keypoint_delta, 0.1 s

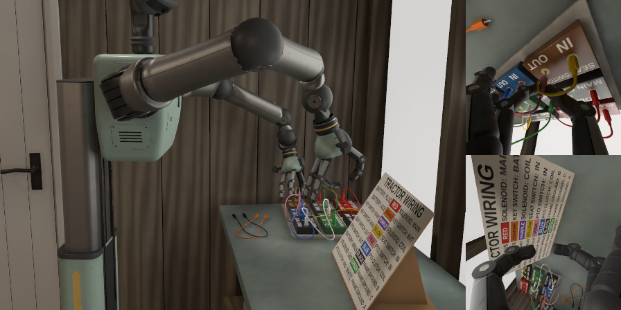R 288 312 1246, 37 93 6, -90 37 -24, 22, tips 0 -20 129, 23 102 129, 0 19 131, -23 102 129. L 259 522 1928, 19 92 -35, 68 13 72, 4, tips 0 10 143, 23 -78 145, 0 -12 147, -23 -79 145. Base. Camera 606, 0 19 98, 100 -1 0

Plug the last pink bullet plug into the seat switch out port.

R499499499503499502495503500t500499500i500500500m500500500r500500501 L499487500496500496503502502t500474485i500500499m500542471r500500500
